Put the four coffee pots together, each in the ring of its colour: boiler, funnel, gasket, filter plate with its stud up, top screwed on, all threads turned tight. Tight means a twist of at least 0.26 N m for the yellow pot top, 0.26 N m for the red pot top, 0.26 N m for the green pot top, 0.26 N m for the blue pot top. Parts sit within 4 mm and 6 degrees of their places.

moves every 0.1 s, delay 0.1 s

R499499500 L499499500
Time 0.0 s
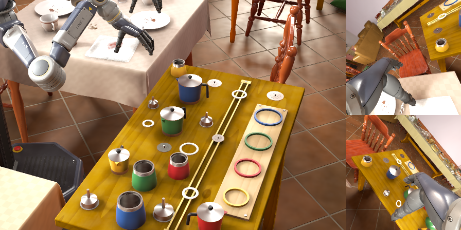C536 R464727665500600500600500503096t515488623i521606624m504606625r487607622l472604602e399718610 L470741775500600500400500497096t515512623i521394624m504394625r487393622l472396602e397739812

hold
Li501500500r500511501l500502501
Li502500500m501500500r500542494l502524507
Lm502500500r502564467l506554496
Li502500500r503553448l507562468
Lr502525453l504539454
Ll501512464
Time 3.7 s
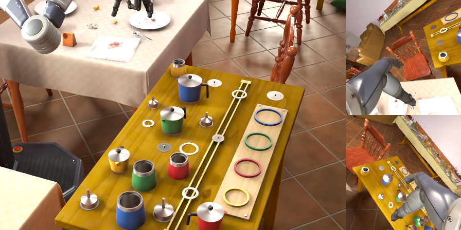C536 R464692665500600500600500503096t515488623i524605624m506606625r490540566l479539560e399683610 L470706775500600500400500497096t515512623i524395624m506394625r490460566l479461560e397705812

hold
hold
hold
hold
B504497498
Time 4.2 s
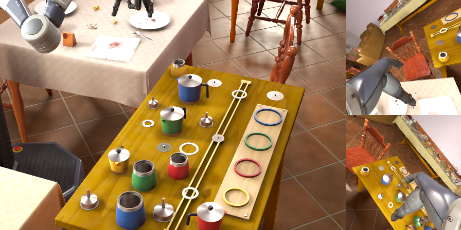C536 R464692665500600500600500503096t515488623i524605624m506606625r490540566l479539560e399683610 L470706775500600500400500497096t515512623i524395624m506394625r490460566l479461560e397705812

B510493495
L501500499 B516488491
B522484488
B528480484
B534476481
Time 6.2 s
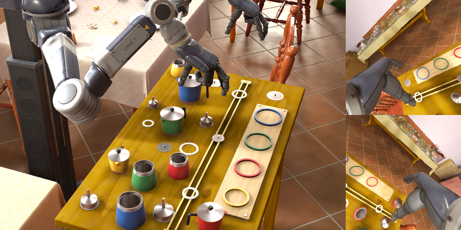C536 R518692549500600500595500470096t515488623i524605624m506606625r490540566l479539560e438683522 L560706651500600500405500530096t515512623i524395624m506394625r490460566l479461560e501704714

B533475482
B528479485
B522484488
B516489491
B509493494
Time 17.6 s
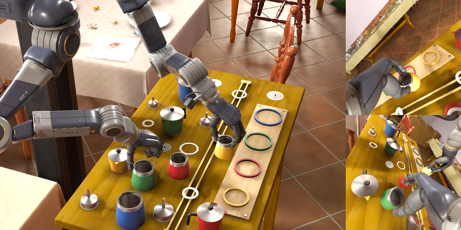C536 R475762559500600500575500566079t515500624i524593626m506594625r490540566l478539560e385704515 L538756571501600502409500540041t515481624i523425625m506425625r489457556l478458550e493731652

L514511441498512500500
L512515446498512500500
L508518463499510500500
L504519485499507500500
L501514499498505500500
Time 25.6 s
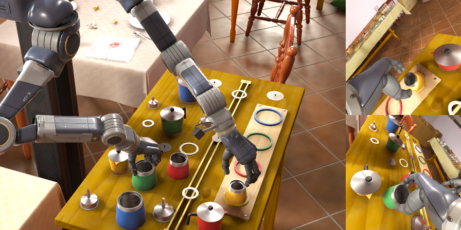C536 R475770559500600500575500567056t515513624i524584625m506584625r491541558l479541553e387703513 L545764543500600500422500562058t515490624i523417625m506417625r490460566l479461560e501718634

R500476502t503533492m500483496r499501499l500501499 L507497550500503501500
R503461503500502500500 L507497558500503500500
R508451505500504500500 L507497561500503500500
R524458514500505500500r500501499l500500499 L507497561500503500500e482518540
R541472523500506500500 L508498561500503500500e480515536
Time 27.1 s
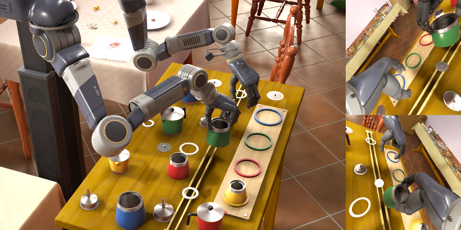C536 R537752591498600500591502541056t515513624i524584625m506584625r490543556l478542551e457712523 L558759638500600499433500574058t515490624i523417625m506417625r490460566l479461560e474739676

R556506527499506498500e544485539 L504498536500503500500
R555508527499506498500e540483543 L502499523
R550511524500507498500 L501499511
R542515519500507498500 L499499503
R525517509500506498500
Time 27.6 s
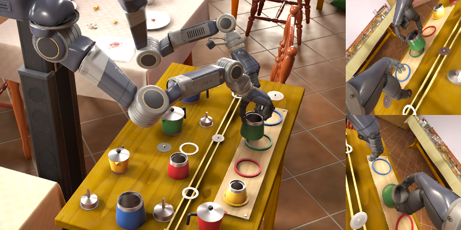C536 R566758606498600500595502530056t515513624i524584625m506584625r490543556l478542551e480704545 L560759652500600499435500576058t515490624i523417625m506417625r490460566l479461560e475738679

R509517501500504498500
R501510496
hold
hold
hold
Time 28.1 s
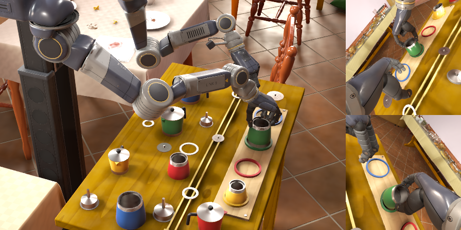C536 R570764607499600500597501525056t515513624i524584625m506584625r490543556l478542551e483704553 L560759652500600500435500576058t515490624i523417625m506417625r490460566l479461560e475738679

hold
hold
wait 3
Rt504533492
hold
R498498499 L498498499
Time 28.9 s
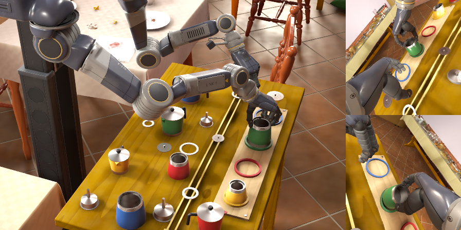C536 R570764607500600500597500525056t515513624i524584625m506584625r490543556l478542551e483704553 L560759652500600500435500576058t515490624i523417625m506417625r490460566l479461560e475738679

R498498498
hold
L499499499
hold
R499499500
R499500500498500502500
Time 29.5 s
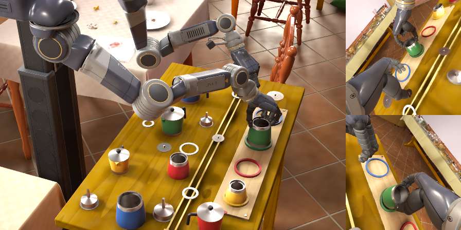C536 R570764607500600500597500525056t517513624i524584625m506584625r490543556l478542551e483704553 L560759652500600500435500576058t515490624i523417625m506417625r490460566l479461560e475738679

R499500499497500503500
R500500499497500503500
R500500498497500503500t501533492
R499501499
R499502499
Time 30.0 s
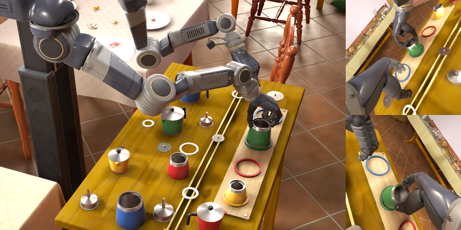C536 R571764607495600495597506525056t517513624i524584625m506584625r490543556l478542551e485702556 L560759652500600500435500576058t515490624i523417625m506417625r490460566l479461560e475738679

R499503500
R500502500
R499502500500500499500
R497503499501500497500
R495504498501500496500
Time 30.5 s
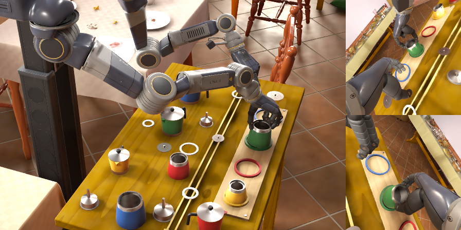C536 R571766607495600495597506525056t516513624i524584625m506584625r490543556l478542551e485702557 L560759652500600500435500576058t515490624i523417625m506417625r490460566l479461560e475738679

R495503498501500496500
R496503498501500497500
hold
hold
R499499500500500500500
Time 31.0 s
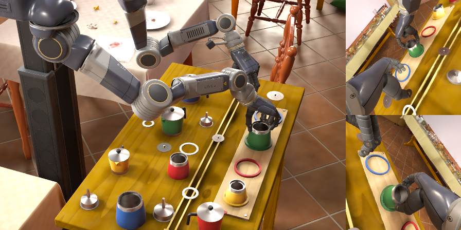C536 R570767606501600497597500525056t516513624i524584625m506584625r490543556l478542551e482705554 L560759652500600499435500576058t515490624i523417625m506417625r490460566l479461560e475738679

hold
hold
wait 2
Rt500517498i499492500m501491499
Rt500501500i500499500m500499500
Rt500499500i500502500m500501500
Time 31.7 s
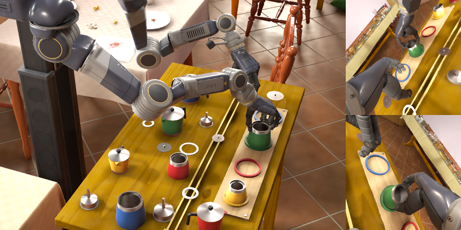C536 R570767607501600497597500525057t516513625i524584625m506584625r490543556l478542551e482705554 L560759652500600500435500576058t515490624i523417625m506417625r490460566l479461560e475738679

Rt500498500i500503500m500503500
Rt500497500i500504500m500504500
Rt500490500i500507500m500508500r500499502l500499501
Rr500497503l501498505
Rt499494500i500501500m500502500r500498506l500499504
Rt499499500r500499504l501498504
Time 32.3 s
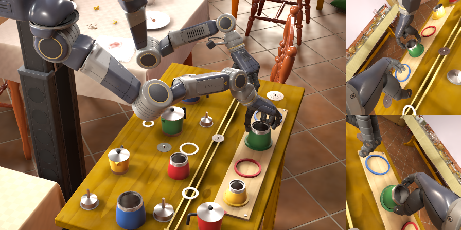C536 R570767607501600497597500525074t516503625i524592625m506592625r490541558l478540552e482705554 L560759652500600500435500576058t515490624i523417625m506417625r490460566l479461560e475738679

Rl501499504
R498495499t500501500r500500502l501499504
R498489498501500501500r500500502l500501503
R498484498502500501500r500500502l500500502
R498483499502500501500r500500502l500500501
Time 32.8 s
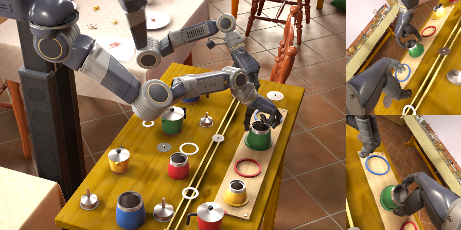C536 R570766606500600497597501525074t515502625i524591625m506591625r490540563l479539559e482704553 L560759652500600499435500576058t515490624i523417625m506417625r490460566l479461560e475738679

R499487499502500501500r500500502
R499493500r500500502
hold
hold
hold
R492497491500501500500 L492499490500503500500t500509500i501492500m500492500
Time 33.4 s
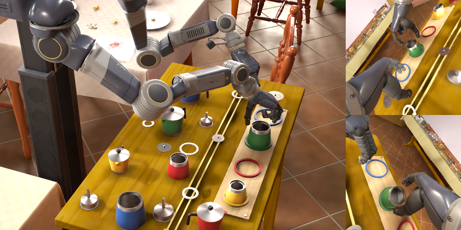C536 R570760606499600500597501525074t515502625i524591625m506591625r490540566l478539559e483703552 L560759652500600499435500576058t515490624i523417625m506417625r490460566l479461560e475738679

R484495480 L484499479500507500500t500514500i501486500m500486500
R474492468500501499500e480509465 L474499465500510500500
R467489459500501499500 L467499455500512500500i500493500
R463487453500501500500 L463498450501513500500
R461487451500502501500e461511461 L462499449500513500500
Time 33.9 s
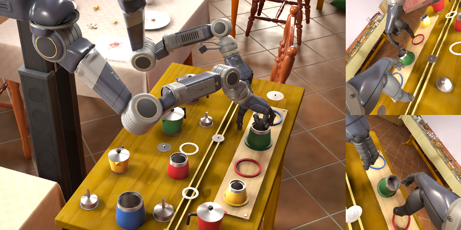C536 R560757594500600500597500523074t515502625i524591625m506591625r490540566l478539559e473707537 L550759638500600499446500584085t515503624i524403625m506403625r490460566l479461560e471739676

R461487451e458509464 L462499448500513500500
R461487451500501501500e456508468 L462499448500513500500
R461487451500501501500e454506472 L461499448499514500500
R460487451500501501500e452503476 L461499449499514500500
R461487451500501500500e451501480 L462499448500513500500
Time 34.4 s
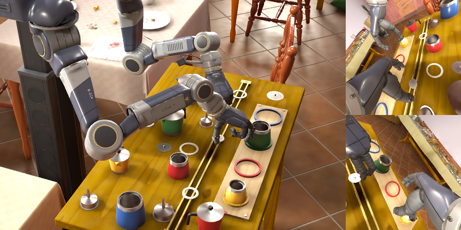C536 R540750567500600500598500520074t515502625i524591625m506591625r490540566l478539559e449713519 L530758610500600500469500595086t515504624i524403625m506403625r490460566l479461560e466740672

R461487451499501500500e451500484 L462499449500513500500
R461487451500502501500e452498487 L462499449499513500500
R461487451e453496490 L462498449499513501500
R461487451500501501500e454494494 L462498449499513501500
R461486451e455493497 L463499449499513500500
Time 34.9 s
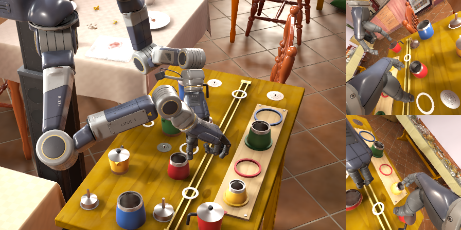C536 R519743541500600500598500518074t515502625i524591625m506591625r490540566l478539559e422713511 L509758581499600501494499600086t515504624i524403625m506403625r490460566l479461560e478738669

R461486451499501500500e458492500 L462499449499513500500
R462487452500502500500e461491502 L462499449499513500500
R462487452500502501500 L463498449499513500500
R462487452 L463498448499513500500
R464487456500501500500 L463498448499513500500
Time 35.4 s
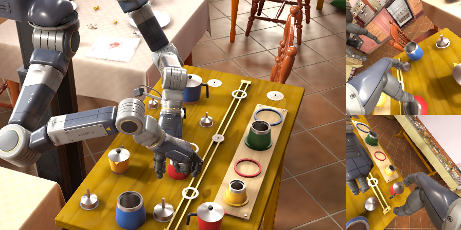C536 R498736514500600500599500515074t515502625i524591625m506591625r490540566l478539559e399709512 L488758553500600501519499598086t515504624i524403625m506403625r490460566l479461560e494730651

R468489461500502500500e480491503 L464498449499513501500
R477491471e486491500 L466499453498513501500
R485494482 L470500458498512500500
R493497493 L480504471499510500500
L489506485499507500500
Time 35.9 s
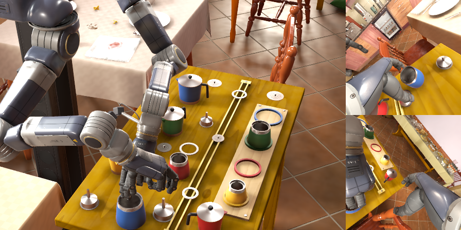C536 R483731495501600500599499513074t515502625i524591625m506591625r490540566l478539559e389706514 L469758526500600501542499591086t515504624i524403625m506403625r490460566l479461560e494716625

R500499502 L497505495498504501500
hold
hold
hold
hold
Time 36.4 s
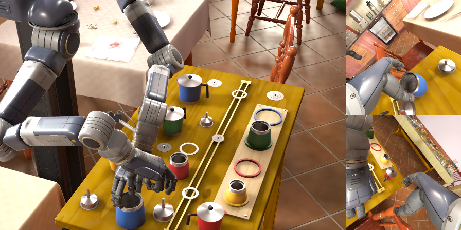C536 R483731494500600500599500513074t515502625i524591625m506591625r490540566l478539559e389705514 L466760522499600500548500587086t515504624i524403625m506403625r490460566l479461560e492714620

hold
hold
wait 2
R500499502 L500499502
R500499503 L500499503
hold
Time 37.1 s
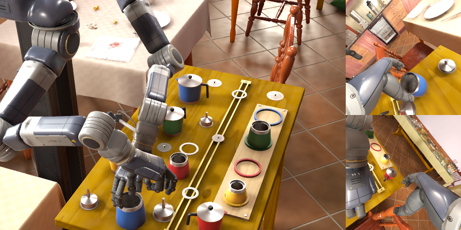C536 R483731494500600500599500513074t515502625i524591625m506591625r490540566l478539559e389705514 L466760522499600500548501588086t515504624i524403625m506403625r490460566l479461560e492714620

L500500502
hold
hold
L501508501500500499500t500497500i500501500m500501500
L502516501t501487501i499506501m500506500r500500498l500499498
L501518501500500499500t500495501i500502500m500503500r501500500l500500499
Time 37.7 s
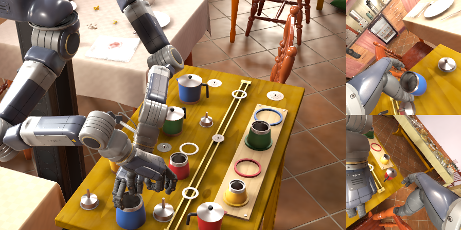C536 R483731495500600500599500513074t515502625i524591625m506591625r490540566l478539559e389705514 L467763522500600500548500588084t515502624i524403625m506403625r490460566l479461560e492714621

L500513501t500485501i499508501m500508500r500500498l500500498
L499507502t500506499i500499499m500499500r500500501l500500501
L499502502500500500500t500506499
Lt500510498
Lt500499499i500504500m500505500
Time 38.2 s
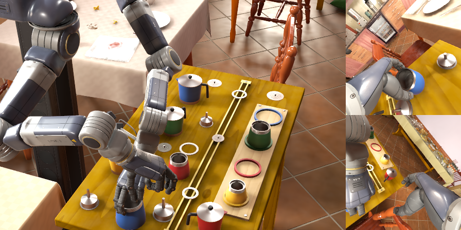C536 R483731495500600500599500513074t515502625i524591625m506591625r490540566l478539559e389705514 L467768522500600500548499588078t515499625i523406625m506406625r490460566l478461559e490716621

Lt500496500i500506500m500505500
Lt500494500i500506500m500505500
Lt500494500i500505500m501500500
Lt500495500i500506500m500499500
Lt500499500i500501500
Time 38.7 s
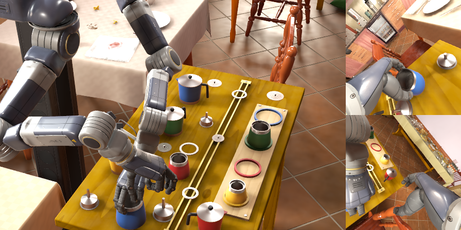C536 R483731495500600500599500513074t515502625i524591625m506591625r490540566l478539559e389705514 L467768522500600500548499588068t515494624i523412625m506411625r490460566l478461560e490715621

Lt500489500i500506500m500506499r500500499l501500499
Lt501476498i499512500m500513498r500500497l501500497
Lt502466495i499517499m500517497
Li499517499r500500497
Lt503467494i498519498m500517497r500500497l501500498
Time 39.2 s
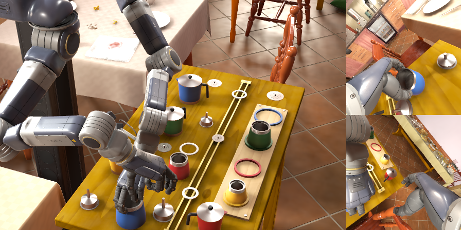C536 R483731495500600500599500513074t515502625i524591625m506591625r490540566l478539559e389705514 L467768522500600500548499588064t515491624i524413625m506413625r490460563l479461557e490715621

Ll501499498
Lr500500497l501499498
Lr500500497l500500498
hold
L499498501m500516498r500499497l500500498
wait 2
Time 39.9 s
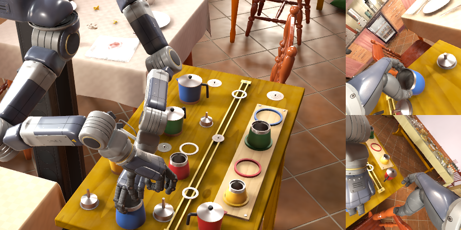C536 R483731495500600500599500513074t515502625i524591625m506591625r490540566l478539559e389705514 L467768522500600500548499588063t515492624i524414625m506413625r490460558l479460553e490715621

L499487501r499499499l500499499
L500473501
L502458503500499500500
L506449508500497500500t502467494r500499499l500499499e516489501
L519454522500494500500e522496513
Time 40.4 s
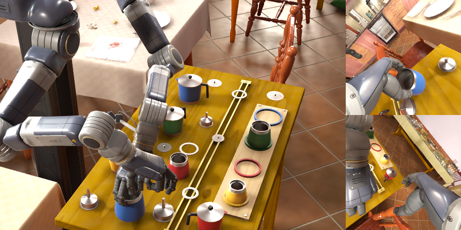C536 R483731495500600500599500513074t515502625i524591625m506591625r490540566l478539559e389705514 L467758523500600500548500588063t515492624i524414625m506414625r490459557l478459552e492714621

L532466535500493500500
R500499502 L540481544501493500500
L544490547501493500500
L544496548500493500500
L544498548500493500500
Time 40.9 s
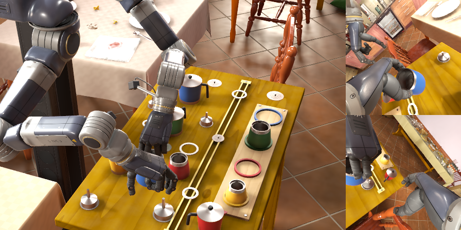C536 R483731495500600500599500513074t515502625i524591625m506591625r490540566l478539559e389706514 L485742540501600500536500593063t515492624i524414625m506414625r490458556l478458551e503718636

L544499548501493500500
L544499547501493500500e502509537
L544499547501493500500
L545498548501493500500
L545498548500493500500
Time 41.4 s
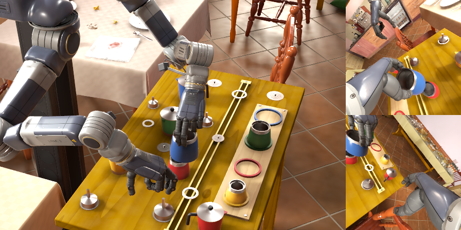C536 R483731495500600500599500513074t515502625i524591625m506591625r490540566l478539559e389705514 L509741565501600500523500597063t515492624i524414625m506414625r490458556l478458551e504725657

L544498547500493500500
L544498547501493500500
L544498547501493500500
L544498547500493500500
L544498547500493500500e506494520
